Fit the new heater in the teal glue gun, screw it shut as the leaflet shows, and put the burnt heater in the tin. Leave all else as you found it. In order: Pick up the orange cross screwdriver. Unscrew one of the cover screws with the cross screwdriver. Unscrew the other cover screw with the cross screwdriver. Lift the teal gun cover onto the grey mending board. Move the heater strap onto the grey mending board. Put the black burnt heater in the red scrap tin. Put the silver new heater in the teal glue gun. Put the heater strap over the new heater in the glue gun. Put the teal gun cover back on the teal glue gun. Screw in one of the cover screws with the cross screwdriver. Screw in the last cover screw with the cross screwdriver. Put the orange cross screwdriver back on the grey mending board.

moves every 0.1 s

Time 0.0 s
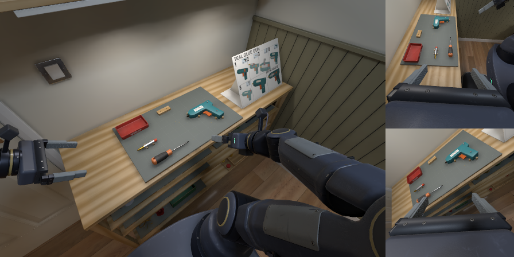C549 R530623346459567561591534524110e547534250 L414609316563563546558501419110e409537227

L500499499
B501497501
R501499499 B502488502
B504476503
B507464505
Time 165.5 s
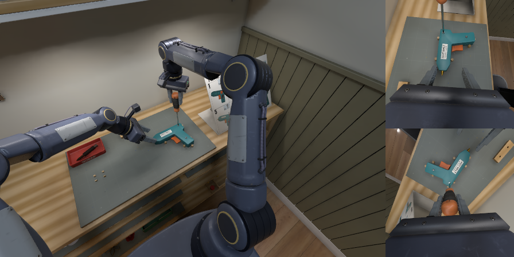C550 R480622394500600500408500540033e530552333 L453646366550580533555500417062e403564279

R500502499500562500500
R500502499500563500500
R500502498500561500500
R500501498500558500500
R500499498500534500500
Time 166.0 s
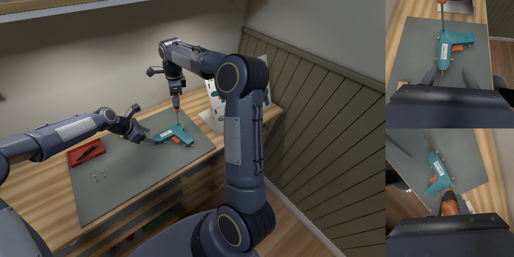C550 R480622394500600500489500599033e526550331 L453646366550580533555500417062e403565279

R500497498500507500500
R501496499500475500500
R501496499500451500500e507506507
R501498499500440500500e509507508
R500499499500439500500
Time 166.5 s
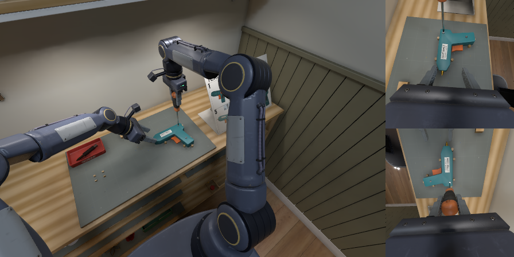C550 R480621394500600500430500572033e528551332 L453646366550580533555500417062e403564279

R500499499500439500500
R500499499500439500500
R500499499501439500500
R500499499501440500500e507508508
R500499499500440500500
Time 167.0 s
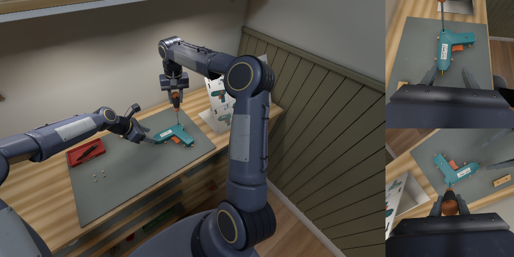C550 R480621394500600500404500471033e532554335 L453646366550580533555500417062e403564279

R500499499500439500500
R499499499500439500500
R499499499500440500500
R500499499501439500500
R500499499501439500500e507508508
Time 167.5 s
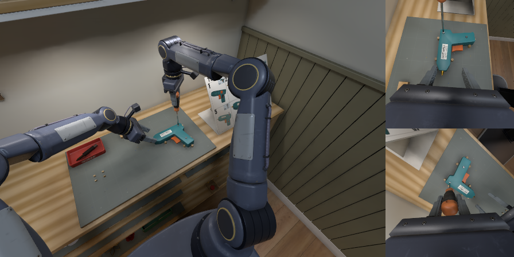C550 R480621394500600500484500401033e535557337 L453646366550580533555500417062e403564279

R500499498501439500500
R500499499500439500500
R500499498500439499500
R500499499500438499500
R499499498500439500500e505511507
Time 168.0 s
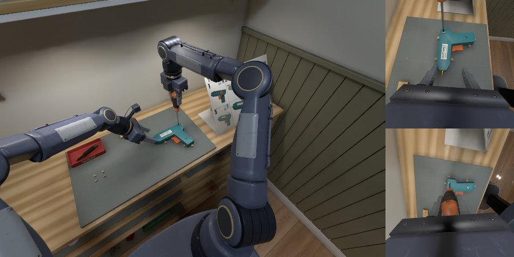C550 R480621394500600500581500441033e538561341 L453646366550580533555500417062e403564279

R500499498500439501500
R500499498500439500500
R500499499501444500500
R500502499500464500500
R500504499500490500500
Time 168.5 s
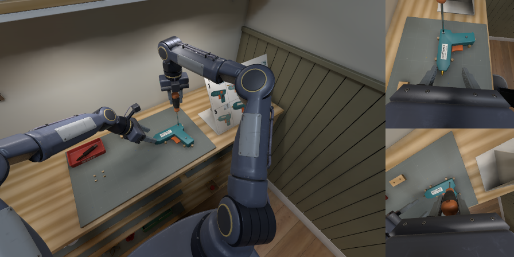C550 R480621394500600500597500524033e540564343 L453646366550580533555500417062e403564279

R500503498500522500500
R500503499500548500500e497497498
R500502499500559500500
R500502499500562500500
R500502499500564500500
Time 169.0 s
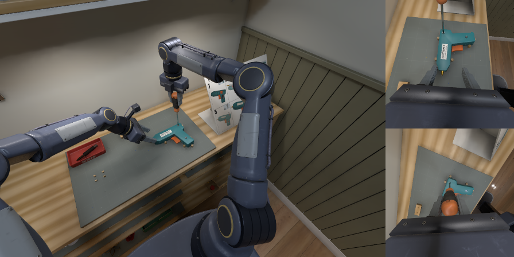C550 R480622394500600500580500441033e539562342 L453646366550580533555500417062e403564279

R500502499500563500500
R500502499500563500500e494496497
R500502499500562500500
R500502499500563500500
R500502499500563500500
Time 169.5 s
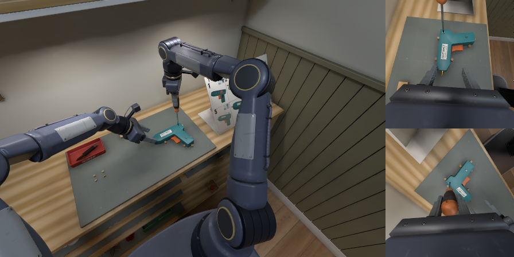C550 R480621394500600500481500402033e536558339 L453646366550580533555500417062e403564279

R500502499500563500500
R501502499500562500500
R501502499500563500500e494496497
R500502499500562500500
R500502499500562499500
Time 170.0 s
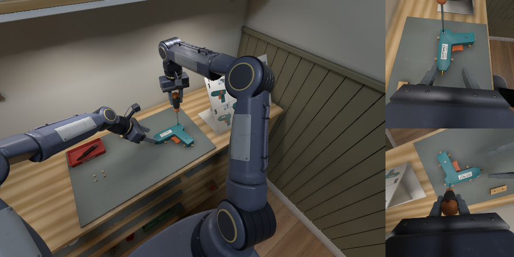C550 R480622394499600500404499474033e533555336 L453646366550580533555500417062e403564279

R500502499500563499500
R501502498500563500500
R501502498500563500500
R501502498500564500500
R500502499500563500500e492498498
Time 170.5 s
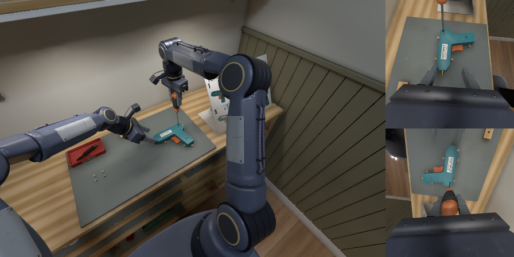C550 R480622394499600500435499576033e528551332 L453646366550580533555500417062e403564279

R500502499500563500500
R500502499500558500500
R500502498500537500500
R500502498500515500500
hold
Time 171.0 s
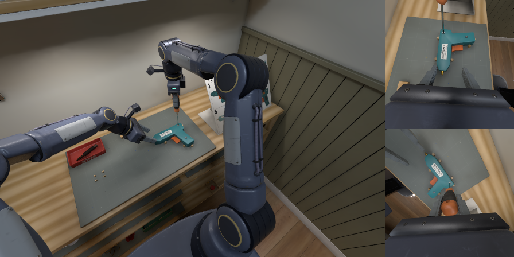C550 R480622394500600500496500600033e525550330 L453646366550580533555500417062e403564279

hold
R500499499500497500500
R500497499500491500500
R500496499500472500500
R501496499500452500500
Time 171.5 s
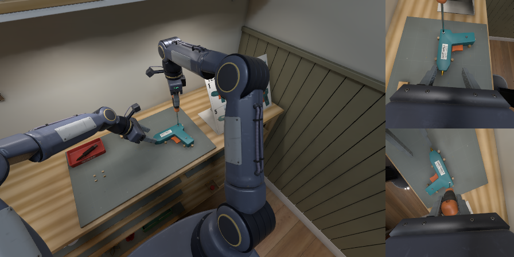C550 R480621394500600500468500595033e526550331 L453646366550580533555500417062e403564279

R501498499500442500500
R500499499500439500500
R500499499500439500500e509507508
R500499499500439500500
R500499499500440500500
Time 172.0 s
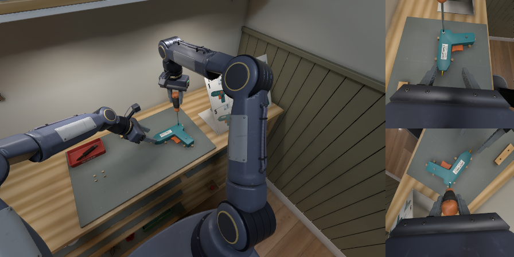C550 R480621394500600500401500514033e530553334 L453646366550580533555500417062e403564279

R500499499500439500500
R500499499501439500500
R500499499501440500500
R500499499500439500500e507509508
R500499499500439499500
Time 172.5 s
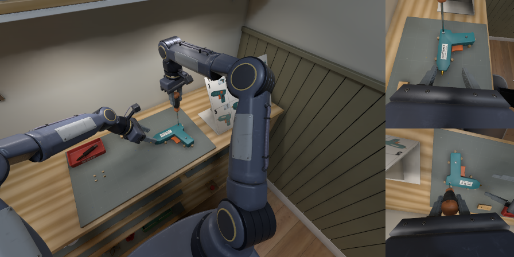C550 R480621394500600500443500418033e534556336 L453646366550580533555500417062e403564279

R500499499500439500500
R499499498500438500500
R500499498500440500500
R499499499501438500500e506510508
R500499499501438500500
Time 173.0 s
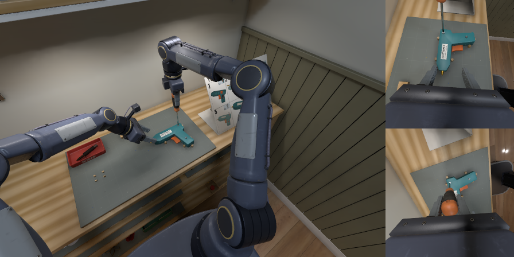C550 R480621394500600500548500412033e537559340 L453646366550580533555500417062e403564279

R500499498500439500500
R500499498500439500500
R499499498500439500500
R500499499500439500500
R500499499500443500500e504511507
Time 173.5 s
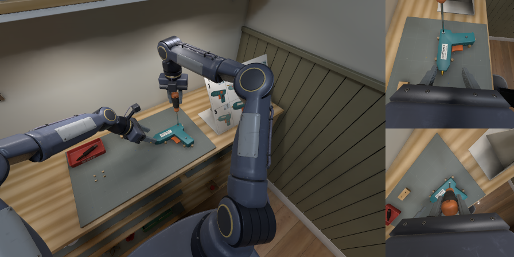C550 R480621394500600500600500503033e539563342 L453646366550580533555500417062e403564279

R500499499501464500500
hold
R500498498500498500500
hold
hold
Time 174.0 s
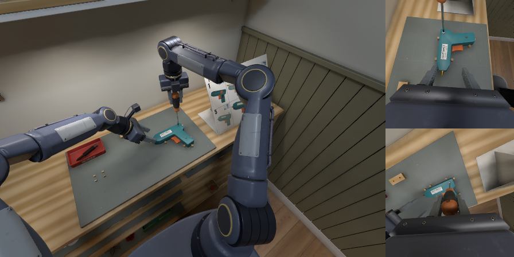C550 R480621394500600500597500525033e540565343 L453646366550580533555500417062e403564279

R500502499
R500504499500502500500
R500503499500515500500
R500503499500529500500
R500502499500537500500
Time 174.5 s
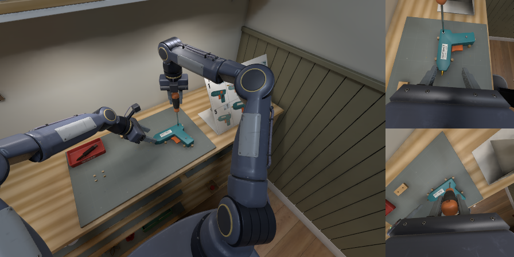C550 R480622394500600500600500498033e540564343 L453646366550580533555500417062e403564279

R500502499500538500500
R500502499500537500500
R500502499500538500500
R500502499500538500500e497498499
R500502499500538500500
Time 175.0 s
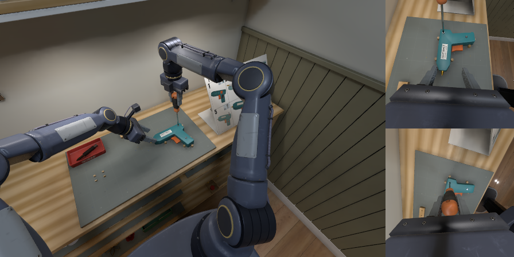C550 R480622394500600500576500435033e538561341 L453646366550580533555500417062e403564279

R500502499500538500500
R500502499500538500500
R500502499500539500500
R500502499500538500500
R500502499500538500500
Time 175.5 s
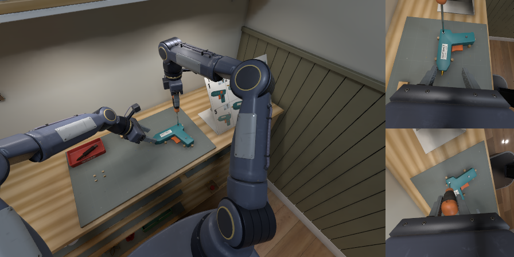C550 R480622394500600500518500402033e536559339 L453646366550580533555500417062e403564279

R500502499500538500500e496499499
R500502499500538500500
R500502499500539500500
R500502499501539500500
R500502499500537500500
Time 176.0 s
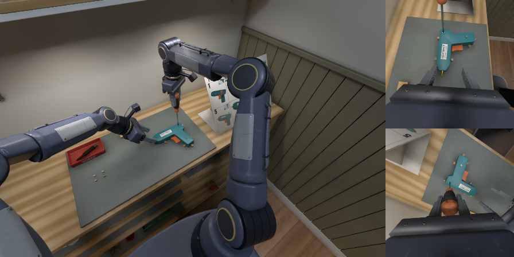C550 R480622394500600500454500411033e535557338 L453646366550580533555500417062e403564279

R501502499500530500500
R500502499500521500500
R500502499500515500500
R500502499500514500500
R501502499500515500500
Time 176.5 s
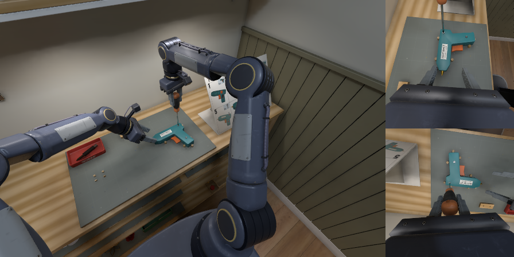C550 R480622394500600500428500430033e533555336 L453646366550580533555500417062e403564279

R500499499500497500500
R500499499500491500500
hold
hold
hold
L498498496501503504488
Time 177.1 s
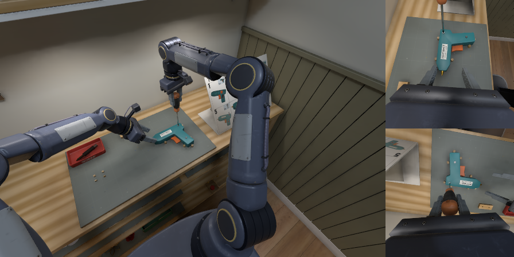C550 R480622394500600500432499427033e533555336 L453646366550580533555500417062e403564279

L496497493503507509500
L494494489505511515500
L492493486506515520500
L489492485506518523500
L488491485506518524500
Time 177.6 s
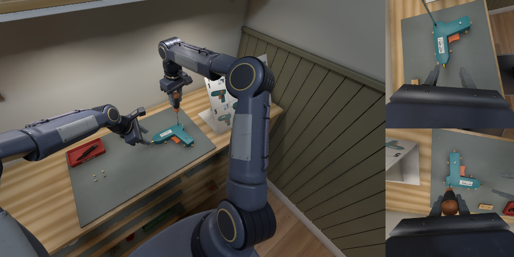C550 R480622394500600500432499427033e533555336 L449644361533589531533520408050e409556275

L488490484507519524500
L489491484507518524500
R500499499500503500500 L489491485507518524500
R500497499500506500500 L489489485507519524500
R500490499501502500500 L489489485506518524500
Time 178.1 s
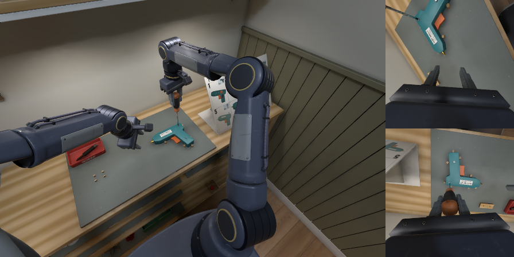C550 R480621394500600499429499430033e533555336 L443639353504593537487537408050e419545267

R497483496501496499500 L489489486506518524500e515486484
R485481486501499499500 L490488486507518524500e514487483
R470484474501505499500 L489488486507518524500
R460490465501509500500 L489488486507519524500
R458497463500509500500 L490488486507518524500
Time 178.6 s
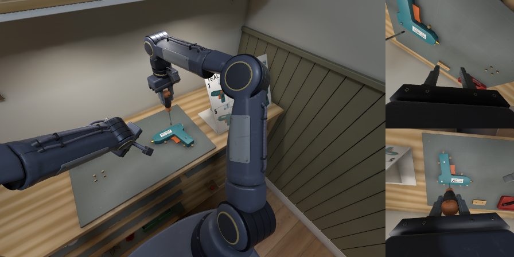C550 R470614385501600501426501433033e528552333 L438633347479584551443532424050e427538257

R456500462500509500500 L491487486507518524500
R455500462500509500500 L491487487507518524500
R454500461500509501500 L491487487507518524500
R456500462500509501500e474502497 L492488488507517522500
R456500462500509501500 L495489490505514518500
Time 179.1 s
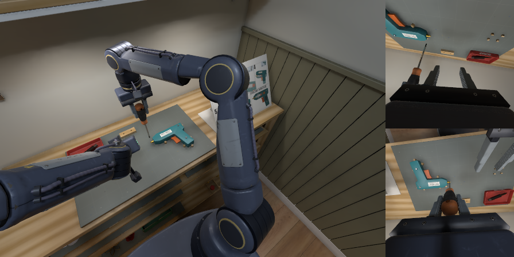C550 R446615366501600501416501446033e515551329 L433626340467564570413508451050e432533248

R458500463500509500500 L497493494503509512500
R462500462500509500500 L498496497502505506500
R471499462500508500500 L499499498501501502500
R488499463500505501500
R503499466
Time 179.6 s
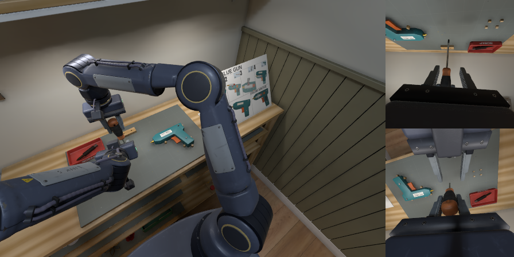C550 R430615347501600501409502459033e505550324 L432625339467558574409500459050e432533246

R510499472
R509499479 L501499499500500500460
R506499488 L500499500500500500460
L500499500500500500460
hold
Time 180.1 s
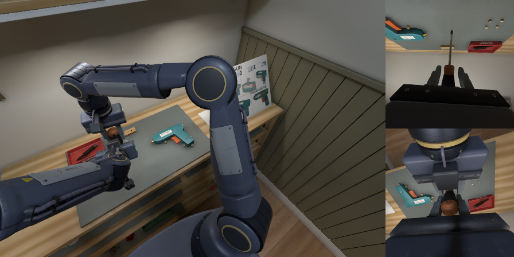C549 R433615338500600501409501459033e509546321 L432625339467558574409500459035e432533246

L501500499500500500465
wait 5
R501499500500500500522
hold
hold
R501499499
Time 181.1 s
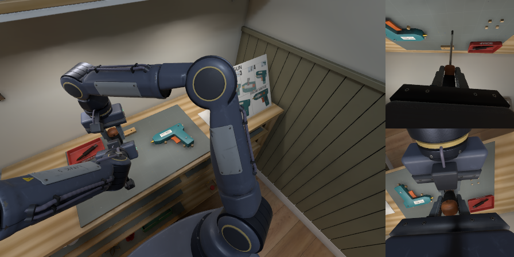C550 R433615338500600501409500459033e509546321 L432625339467559574409500459026e432533246

hold
hold
hold
hold
R500495499
R500488499
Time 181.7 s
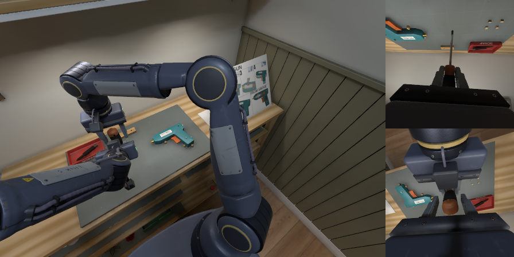C550 R433614338500600501409501459055e509546321 L432625339467558574409500459026e432533246

R500474499
R501459499
R509455503 L500500498500499499500
R523461510e516494498 L499502496499496495500
R537475516e528493500 L498505493497492490500
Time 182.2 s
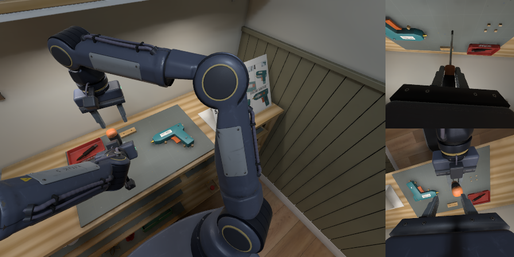C549 R439595341500600501409500459055e513543318 L432626338467561572410504456026e432533246

R546489521e535492499 L496508490495487485500
R550496522e538492497 L495510487494483480500
R548499522 L496511486494482479500
R541500518 L496511486494482478500
R529500512 L496511486494482478500
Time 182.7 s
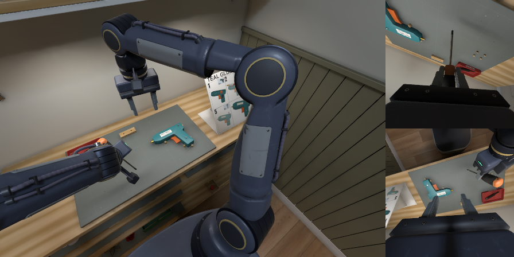C550 R462594351500600501409500459055e531540316 L429632331473579555434526430026e428533244

R517499507 L495511486494481478500
R507499503 L496511486493482478500
L497511486493482478500
L497510486494482478500
L498510486494482478500
